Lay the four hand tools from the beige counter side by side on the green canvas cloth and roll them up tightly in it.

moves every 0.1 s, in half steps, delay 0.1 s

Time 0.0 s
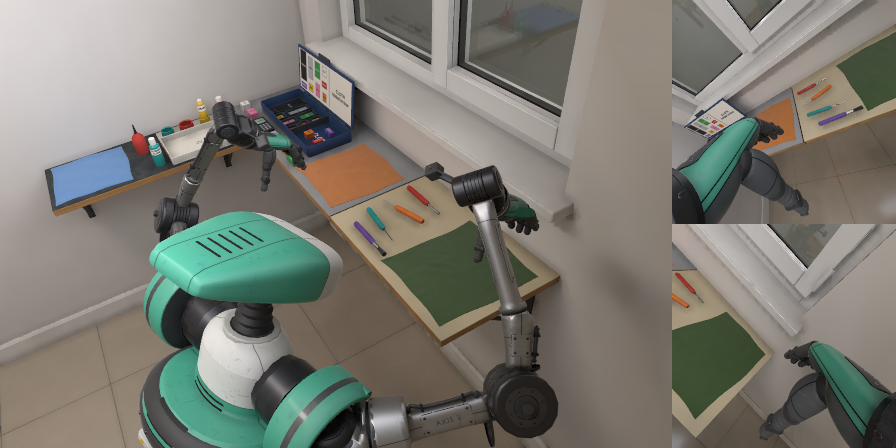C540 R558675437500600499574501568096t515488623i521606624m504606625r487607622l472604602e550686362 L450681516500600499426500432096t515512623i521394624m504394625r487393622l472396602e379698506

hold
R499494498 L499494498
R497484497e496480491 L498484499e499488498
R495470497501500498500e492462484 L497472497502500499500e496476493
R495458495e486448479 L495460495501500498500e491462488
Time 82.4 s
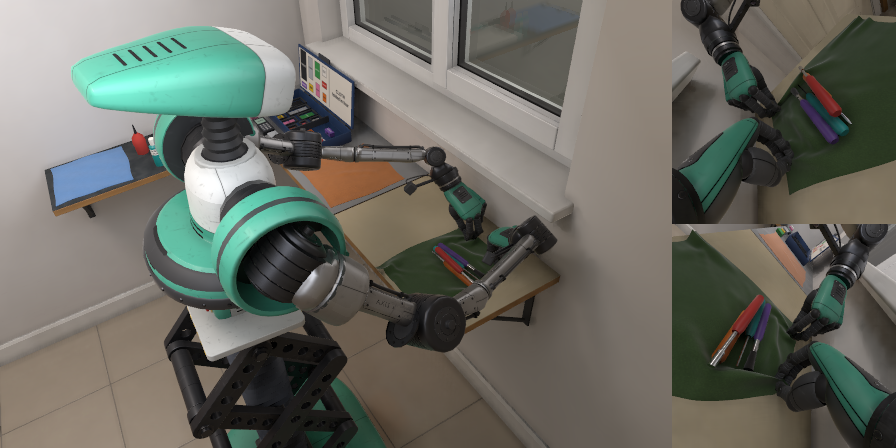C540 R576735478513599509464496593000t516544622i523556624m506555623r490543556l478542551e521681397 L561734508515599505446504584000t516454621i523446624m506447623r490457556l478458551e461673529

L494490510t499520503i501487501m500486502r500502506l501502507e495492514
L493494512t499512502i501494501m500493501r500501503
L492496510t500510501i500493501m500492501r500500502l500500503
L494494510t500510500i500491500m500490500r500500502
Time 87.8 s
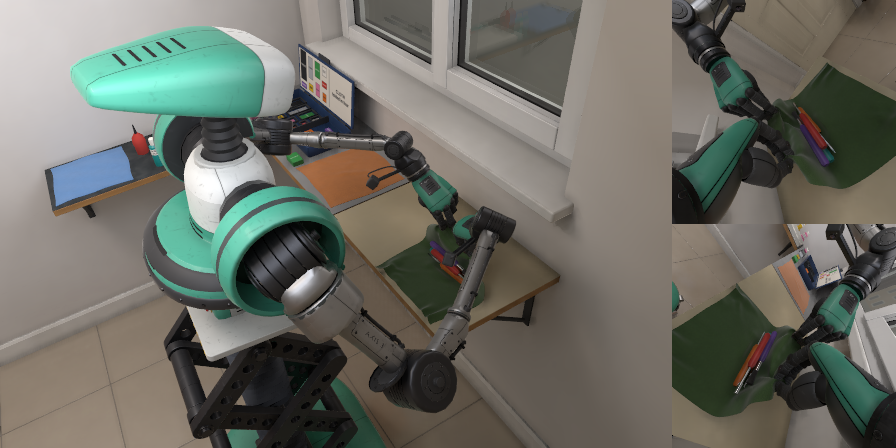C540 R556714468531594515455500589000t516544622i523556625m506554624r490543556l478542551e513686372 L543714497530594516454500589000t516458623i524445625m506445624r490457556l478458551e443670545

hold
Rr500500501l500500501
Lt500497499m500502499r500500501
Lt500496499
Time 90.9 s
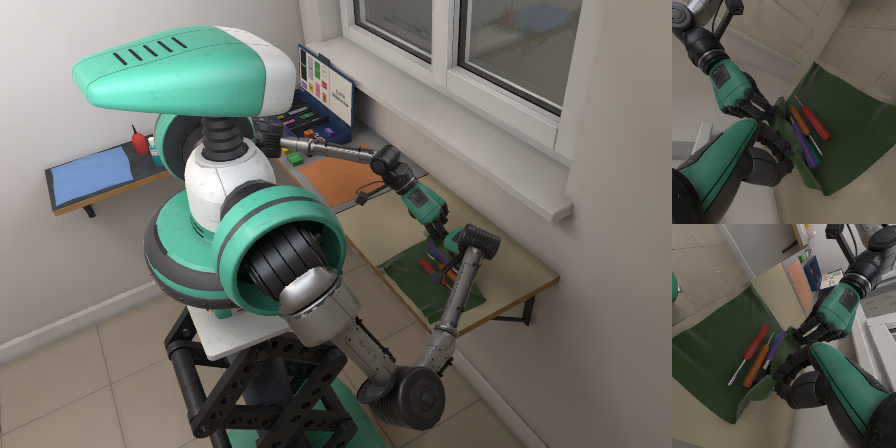C540 R555719468534593517454500589000t516544623i524556625m507554624r490543557l478542552e512686372 L542718497534593517455500589000t516459623i524446625m506446624r490457557l478458551e442670545

R557518531492500517500t500508497i499494498m499496498r500501499 L559518528490500517500t500490496i499506498m500505498
R555528529493500512500t500510496i499493498m499495498l501500499 L555530527493500512500t501487495i499507497m500506497
R550538526495500512500t501512495i498493497m500494497 L550540526495500512500t501486495i498508497m499507497
R545544523495500512500t501513495i498492497 L547544523495500512500
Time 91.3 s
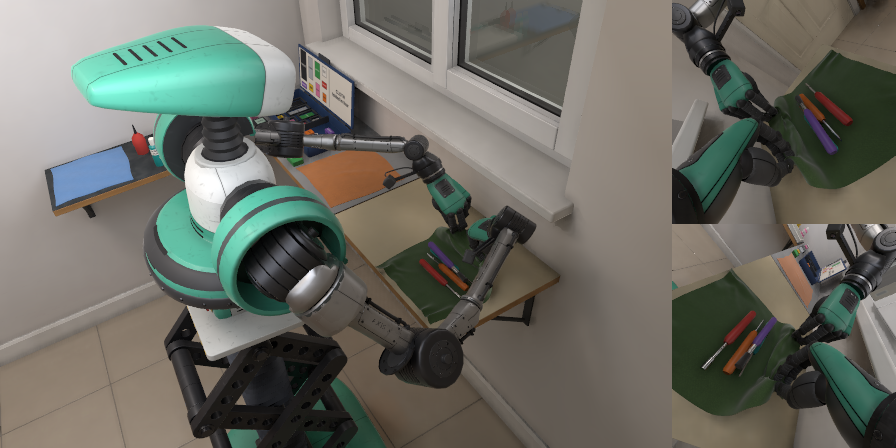C540 R566722473523597512454500589000t516544623i524555625m506554624r490543556l478542551e518684383 L552722502523597512455500589000t516458623i524446625m506446624r490457556l478458551e452670540

R540546521492502510500m500494497 L540548521493500512500
R535538516494502510500 L533542516494500510500
R519522510497500505500 L517526510t501486494
hold
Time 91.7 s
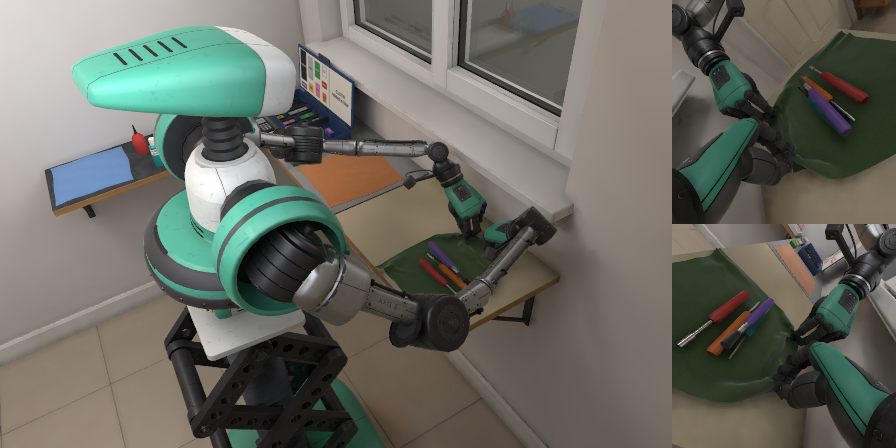C540 R575732478513599507454500589000t516544623i524555625m506554624r490543556l479542551e523678399 L561732506514599507455500590000t516458623i523445625m505447624r490457556l478458551e465669529

Rt501510496i498493498m500495498 Lt501489495i499508497m500505497
Rt500505498i499495498m500497499 Lt500494498i499505498m501503499
Rt500504498i499496498 Lt500495499i499504499
Rt500504499l500500501 L502500499
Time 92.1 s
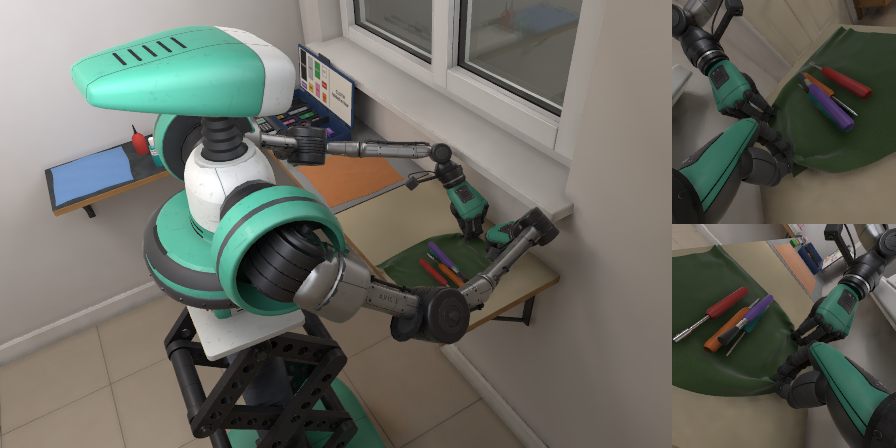C540 R575732478514599507454500589000t516543623i524555625m506554625r490543556l479542551e523678398 L561732507514599507455500589000t516459623i524446625m506447625r490457556l478458551e465670529

R502502499i499496499r499500500 Lm500502499
L500498500t500494498m500503499
hold
R500500500t500505498
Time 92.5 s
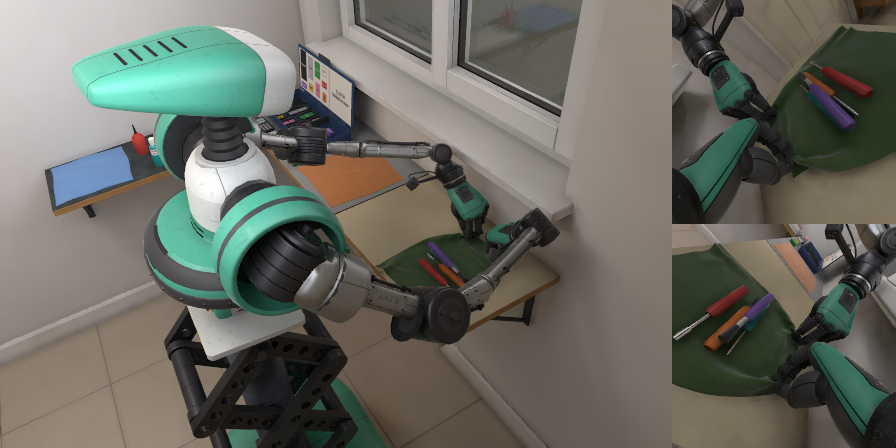C540 R575733478514599507454500589000t516543624i524555626m506554625r490543556l478542551e523678399 L561732507514599507455500589000t516459624i523446626m507446625r490457556l478458551e465670529

Li499505498
hold
R500498500
hold
R501498496t500504499i499497499m500499499r500499501l501499501 L497500503t499496499i499503499m499502499r500501501l500500501
R504498491t499500500i500499499m499500500r500498504l501498503 L496498509t499499499i500501499m499501499r500501502l500500503
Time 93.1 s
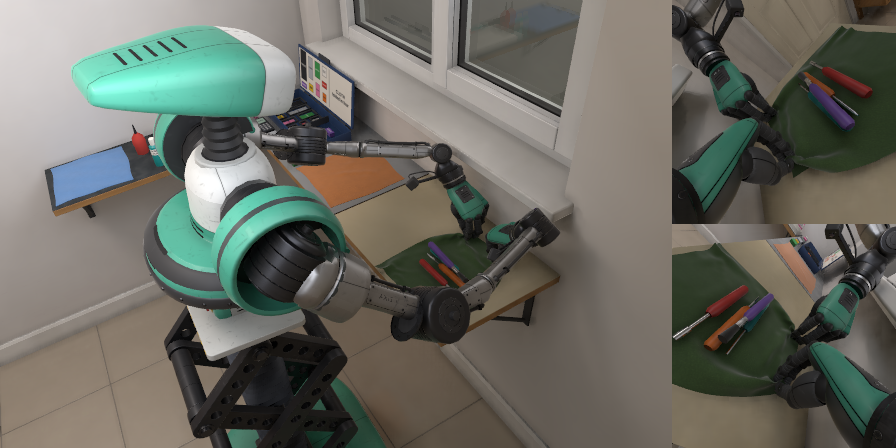C540 R575733478514599507454500589000t516543623i524555626m506554625r489543556l478542551e523678398 L561732507514599507455500589000t516459624i524446625m507446625r490457556l478458551e465670529

R505498486t499492501i500504500m500506501r500498507l501498506 L493496512t499506500i500495500m500495500r500503506l501502507
R506496484t499488501i500508500m500509501r500499504l500499504 L491494513t499510500i500491500m500491500r500501505l500502504
R501486481t500492500i500505500m500505500r500500502 L485488512t499507500i500495500m500494500r500501504l500501502
R492472475t500491500i500508500m500507500r500500502l500500502 L475474508t500509500i500493500m500492500r500500502l500500502
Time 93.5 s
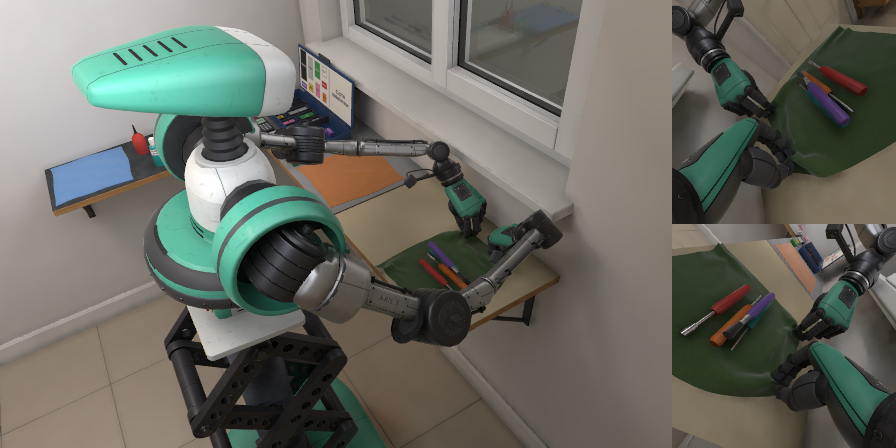C540 R576732475514599507454500589011t515534624i524560625m506561626r490541562l478540557e523678396 L560732509514599507455500589011t515466624i523440625m506440625r490459562l478460556e462670531

R474462470t500489500i500511500m500511500 L456464499t500511500i500489500m500489500r500500502
R449460464t500487500i500512500m500512500r500500502 L439460481t500513500i500487500m500488500r500500502e443498550
R429466458499500502500r500500502l500500501 L425466466499500504500r500500502l501500501e438498549
R416478454496500507500t500496500 L416478456496500507500r500500502e440500538
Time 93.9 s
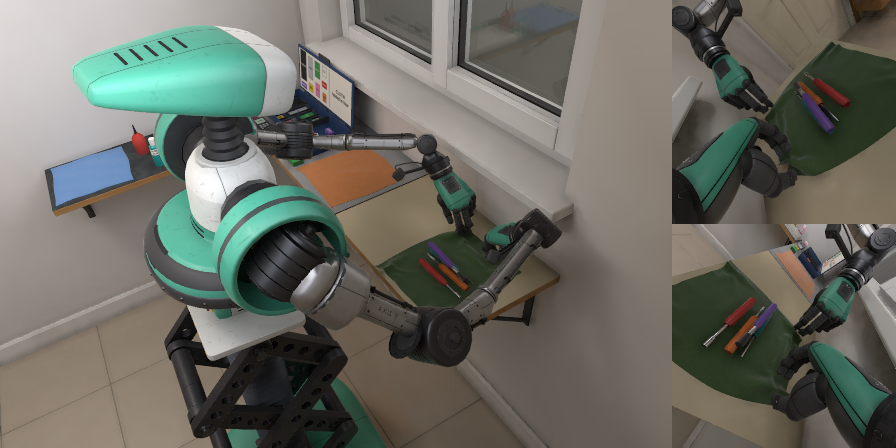C540 R569724468515599507454500589036t515522624i524572625m506572625r490541564l478540559e519682383 L550725507514599507455500589036t515478624i524427625m506428625r490460564l478460558e451669541

R411490453495500512500r500499501 L413490450494500510500
R409498451495500514500l501499501 L412496448495500512500l500501501
R411506453495502514500 L414504448493500514500
R415510458495502512500 L419508449493500512500
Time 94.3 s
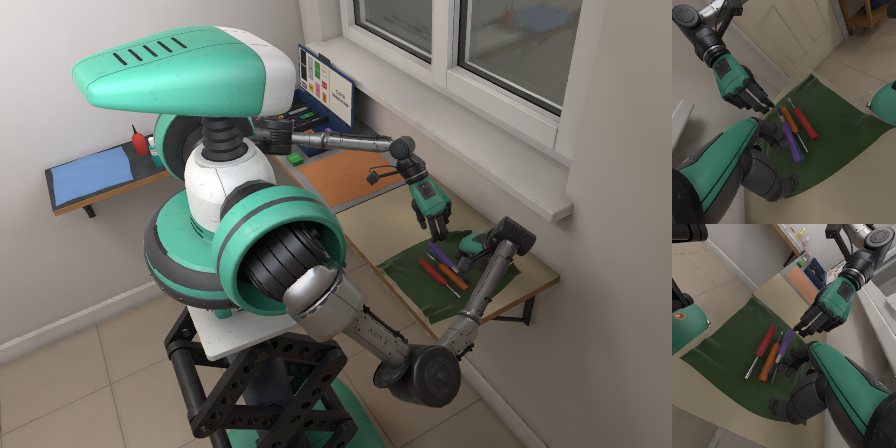C540 R550722458508600504454500589040t515519624i524574625m506574625r490540566l479539560e512685368 L531722497508600504455500589040t515481624i524425625m506426625r490460566l479461559e439670546

R423516464494500510500 L426514455494500510500
R430522470496500509500 L436522461496500507500
R440526476498500507500 L445526465498500507500
R445526479497500505500 L452526467
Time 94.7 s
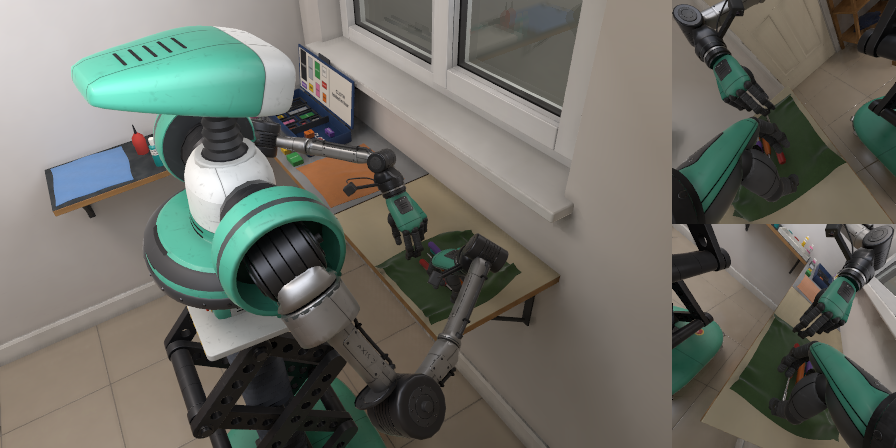C540 R534726451502600501455500589040t515519624i524574625m506574625r490540566l479539560e504686359 L516726487502600500455501589041t515481624i524425625m506426625r490460566l479461560e432672547

R461520485 L465520478499500502500
R482510492 L483508490499500502500
hold
L502500499
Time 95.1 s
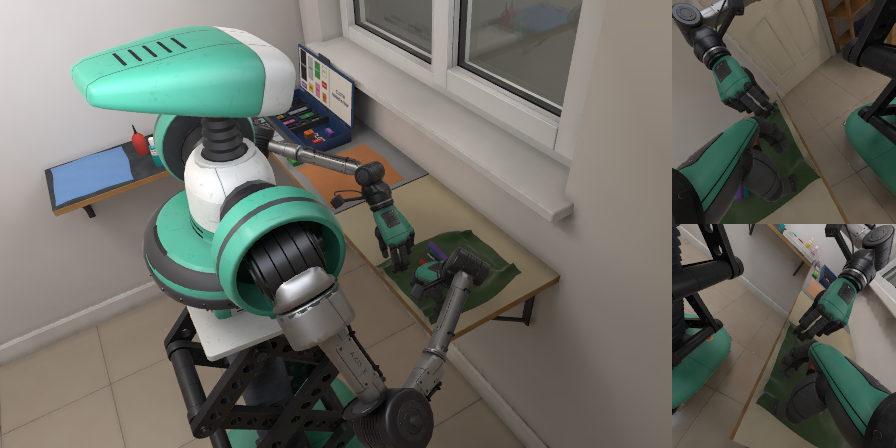C540 R527729448500600500455500589040t515519624i524574625m506574625r490540566l479539560e501686356 L510729483500600500455500589041t515481624i524425625m506426625r490460566l479461560e429673547

hold
hold
hold
R498498501
hold
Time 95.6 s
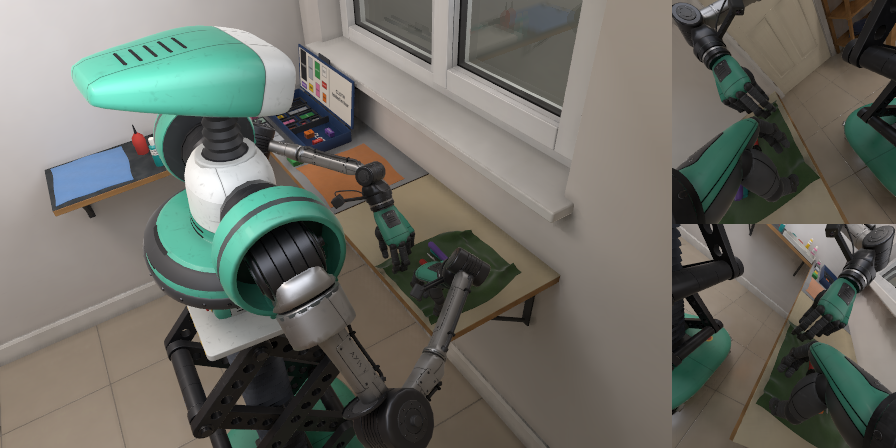C540 R527729448500600500455500589040t515519624i524574625m506574625r490540566l479539560e501686356 L510729483499600500455500589041t515481624i524425625m506426625r490460566l479461560e429673547

hold
Rt500501500m500499500 L500500500
R499510498502498501500i500499500 L499510502499496498500t500499500
R499520498502496501500 L498522507499492496500t501493500i500503500m500503500r500500499l500499499
R500524500500496500500 L497524505t500499500i500501500m500501500r499500500l501500500
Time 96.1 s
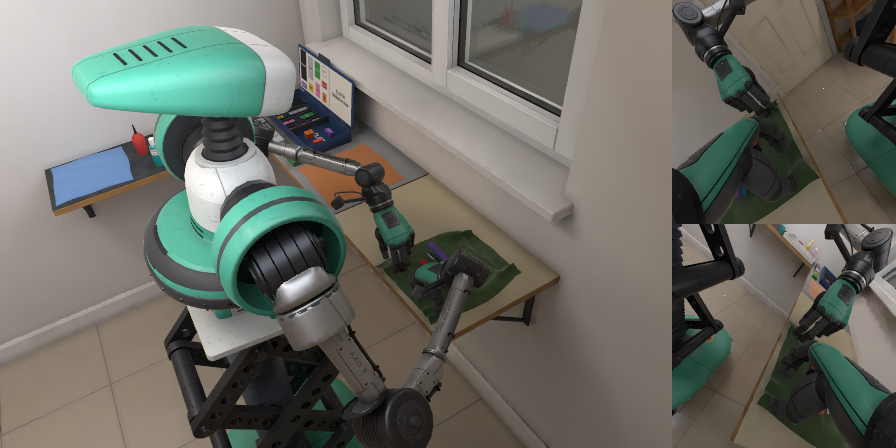C540 R527731448499600501454499589038t515520624i524573625m506573625r490540566l479539560e501686356 L510731483500600499453501588040t515481624i524425625m506426625r490460566l479461560e429673547

R500520500 L499520502t501493499i500504499m500504499r500500499l500500499
Lt500502500i500500501m500499500r500500501l500500501
L502504499t500502501i500500501
R500500500
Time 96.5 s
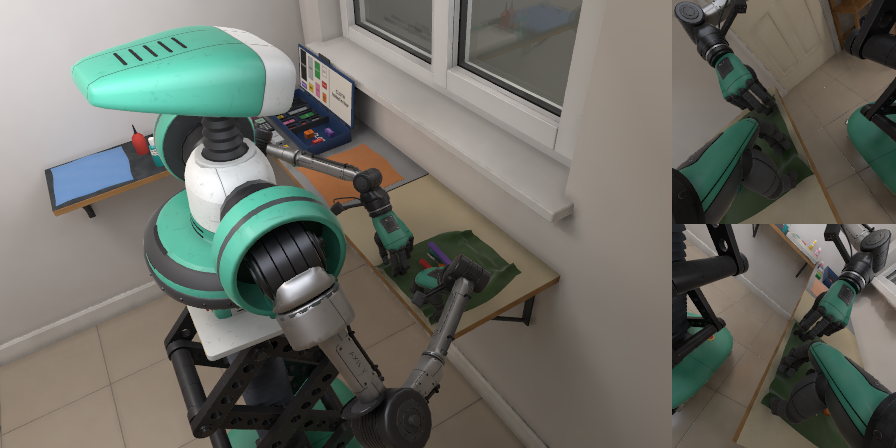C540 R527734448500600500453499588038t515520624i524573625m506573625r490540566l479539560e501687356 L510734484501600499452501587035t515478624i524428626m506428625r490460566l478461560e427674546

Li500499500
Ll501500499
R500502500 Lt500502500
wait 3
R500506500 L500502500
R500508500t500502500i500498500m500497500 L500504500t500498500i500504499m500502500
R499508502t500504500i500499500m500498500l500500499 L501506498t500497500i500503500m500501500r500500499
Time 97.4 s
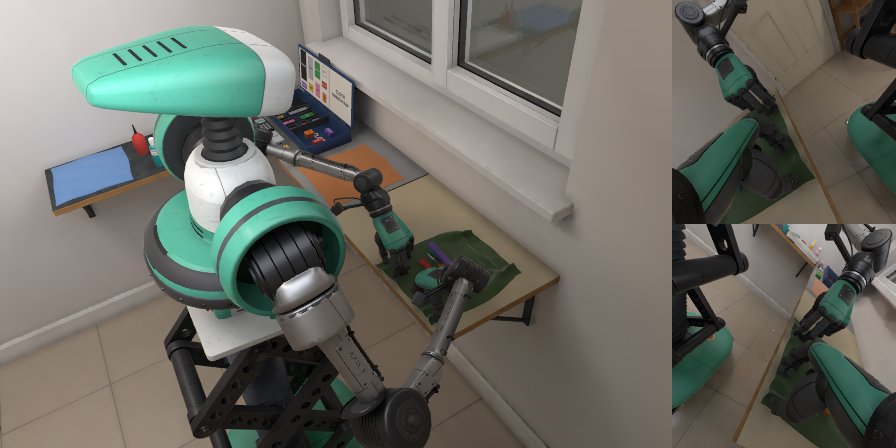C540 R527734448500600500453500588037t515520624i524573625m506572625r490540566l479539560e501687356 L510734484501600499452501587037t515479624i524428625m506427625r490460566l479461559e428674546

R497508505t501510498i500496499m500496498r500501498l500501498 L503506495t501490498i500505499m500503499r500500498l500500499
R496508507t501518497i499493499m500493498r500500497l501500497 L504506493t501483496i499507498m500506498r500500497l500500497
R494508510t501517496i499493499m500493498r500500497l501500497 L506506492t501483496i499507498m500507498r500500497
R496506509t501512497i499493499m500494499r500500497l501500497 L504504493t501489498i499506499m500506499r500500497l501500497
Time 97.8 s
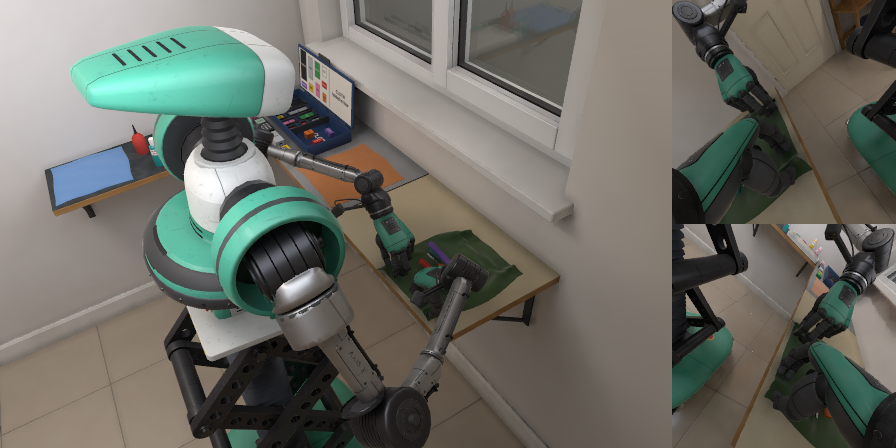C540 R526734449500600500453500588019t516532622i523567624m506566623r490540564l479539557e501688357 L511735483501600499452501588019t516467622i523434624m506432623r490460564l479461557e428675546

R498506507t501507498i500494499m500495499r500500497 L505502495t501494499i500504500m500504500r500500497
R498506507r500500497l500500498 L505502495t500496499i500504500m500504500r500500497l501499498
R498506507500500500500t500503500i500496500m500497500r500501497l500500498 L504502493t500496500i500504500m500504500r500500497l500500498
R498504507t500503500m500497500l500501498 L506502492t500496500i500504500m500504500l500500498
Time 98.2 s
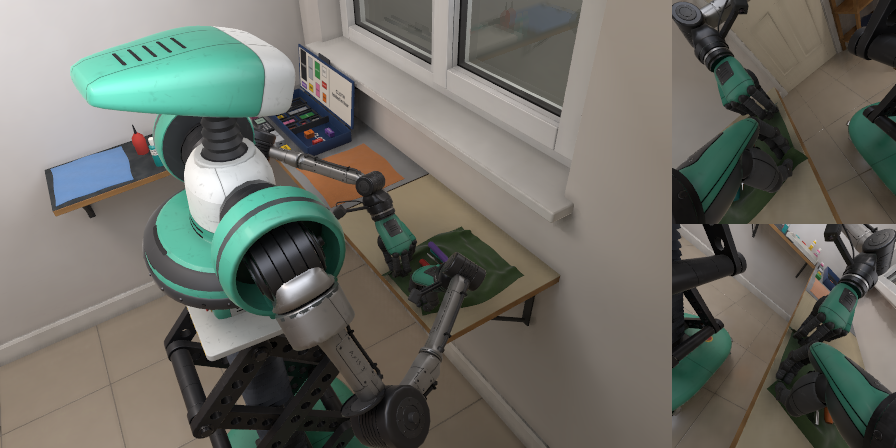C540 R525735451499600501453499588003t517542620i523559623m506560622r490540560l479539554e501688359 L511735481501600499452501587003t516459620i523442623m506439623r490460560l479460554e430676545

R498504507t500503500i500498501m500497500r500501497l500501498 L504502493t500496499i500503500m500504499r500499497l500500498
R497504505t500504499i500498500m500497500l500501498 L503502495t500495498i500503500m500504499l500499498
Rt500505499i500498500m500497500r500501498 Lt500494498
Ri500497500m500497500l500501499 Li500503500m500503500r499499499l500499499
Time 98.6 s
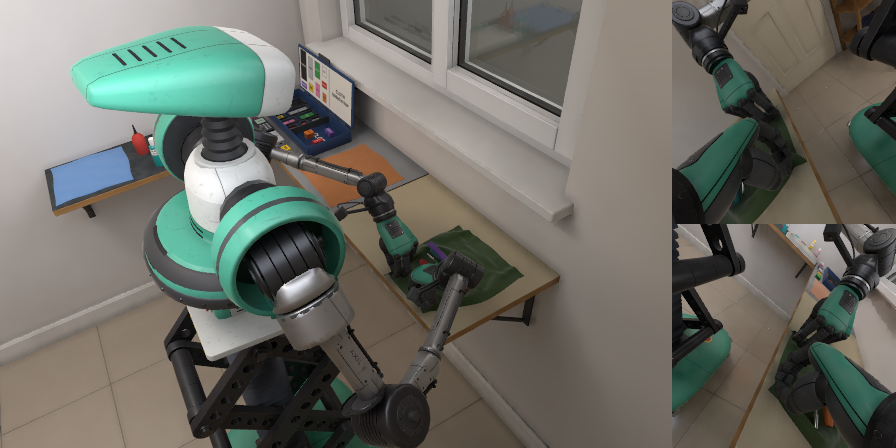C540 R525735452500600501453499588000t516543621i523557623m506557623r490541557l478541552e501689359 L512735480501600499452501588000t516458621i523444623m506443622r490459557l479460552e430676544

Rt500506498m500497499r500501499 Lt501493498i500504499l500499499
Rt500507498i499496499m500496499r499502499 L500504500m500503500r500499499
Lt501492498i499505499m500503499r500498499
hold
Rt501508498i500495499m500496499 Lt501491497m500503499
Li499506498
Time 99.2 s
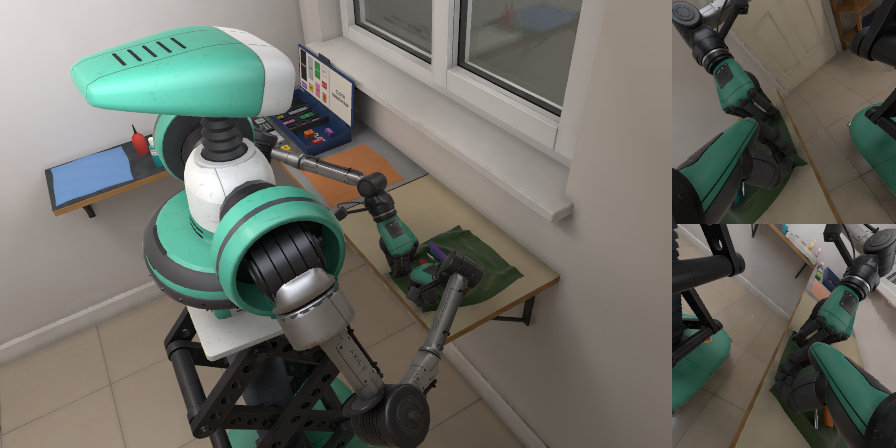C540 R525734452500600501453499588000t516543622i523556624m506555624r489543556l478541551e501689359 L512735480501600499452502587000t516458622i523445624m506445623r490457556l478459551e430676544

R501504502t501508497 L501502502501500502500t501490496
R507488504498502501500t501509497i499494499m499495498 L507486504501504504500
R515468509496504501500e512502515 L517468508502506506500e526484506
R524454514497504505500i499494498m499495498 L526456512500506506500m499503499
R529456517496502507500t500510496i499493497m500495498 L528458513496502507500
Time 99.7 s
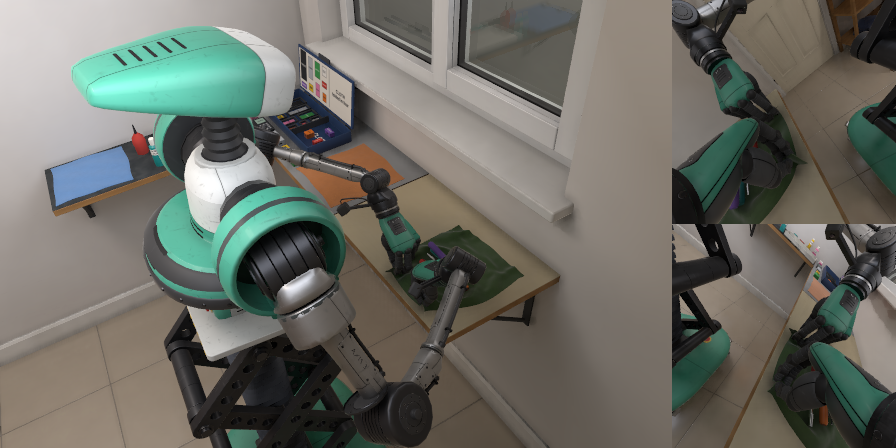C540 R527730453499600499454500589000t516543622i523555625m506554624r489543556l478541551e503689362 L514730481498600500454500589000t516457622i523445624m506445623r490457556l478459551e435674545

R536460518496500509500 L533464516496500507500m500503499
R538464519494500510500t500511496m500495498 L536466520494500510500
R540466521493500512500i498494498 L540470519495500512500
R541470522493500514500 L540474521493500514500
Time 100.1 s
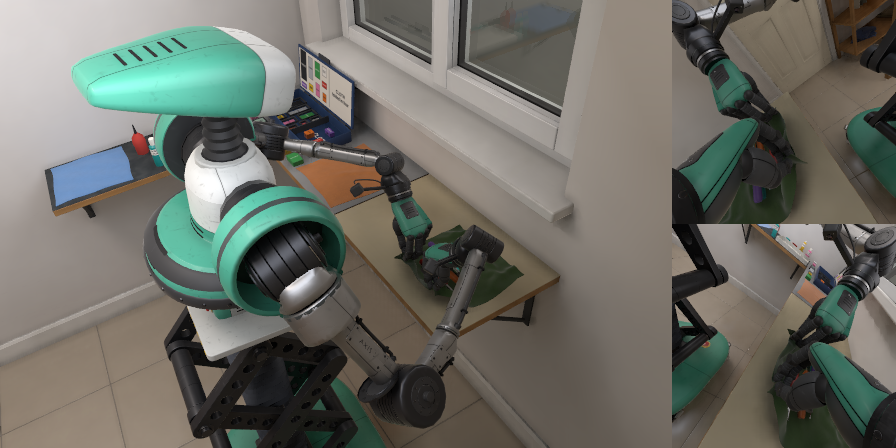C540 R534722457492600496455500589000t517543622i524555625m506553624r489543556l478541551e511687371 L521723485492600496454500589000t515457622i523445624m506446623r490457556l478459551e442672544

R545478523492500517500i498493498 L543480522492500517500
R548488525490500519500 L545486523490500519500
R548502525489500521500 L547500521489500521500
R545516523490500519500t501512495m500494497 L545514521489500521500
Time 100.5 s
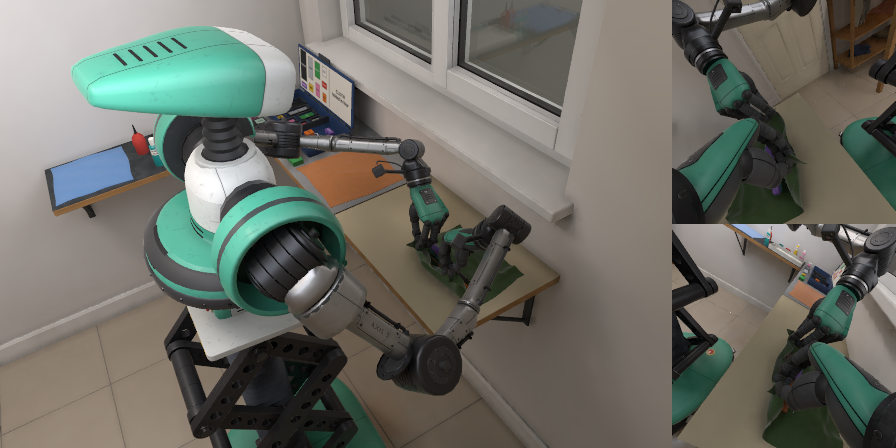C540 R544718462479597489455500589000t516543623i523555625m506553624r489543556l478541551e519683385 L530719489479597490454500589000t515457622i523445624m506446623r490457556l478459551e454670539

R540528521492500517500i499493497 L540526519490500519500
R533532516491500515500 L533530514492500517500
R519522510 L517522508494500510500
L505508503499500502500
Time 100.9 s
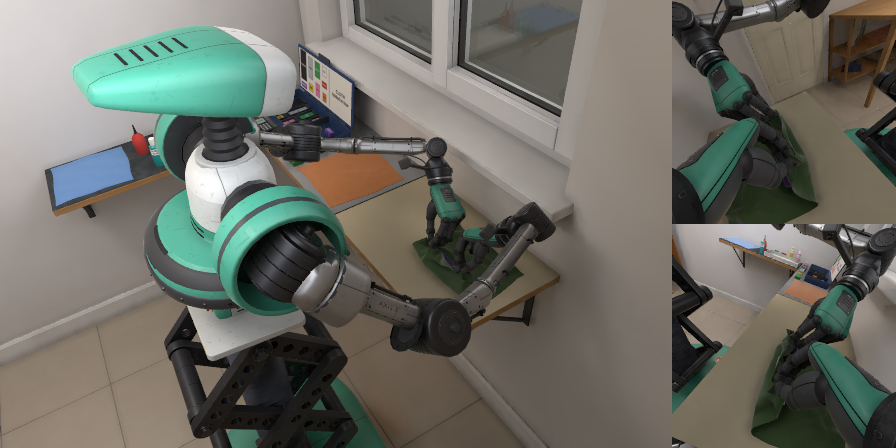C540 R551724466466593483455500589000t517543623i523555625m507553624r489543556l478541551e523678396 L538724492466592483455500589000t515457622i523445624m506446623r490457556l478459551e464669530

hold
R498498499500500500500
hold
hold
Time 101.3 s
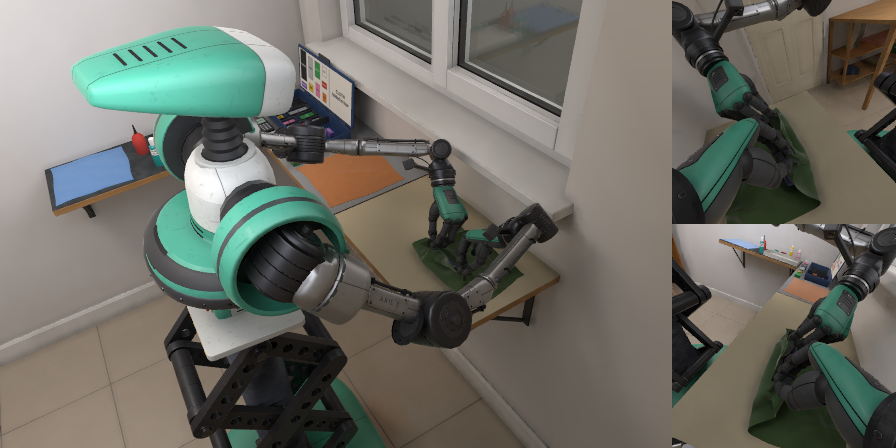C540 R551724466466593483455500589000t517543623i523555625m507553624r489543556l478541551e523678396 L538725493466593483455500589000t515457622i523445624m506446623r490457556l478459551e464669530

R509496504 L507496504502500499500
R516492504501500498500t500507497i499495498m499497498r500499502l500500501 L513492509501500498500i499506498
R517490504502500493500t499496500i500502499m499504500r501498505l501499503 L514490513502500493500t501495499i499503499m499500500r500501502l500501501
R519490501506500490500t498492501i500503500m500505501r501496507l501498507 L512490515506500490500t500503501i500498500m500496501r500501504l501501503
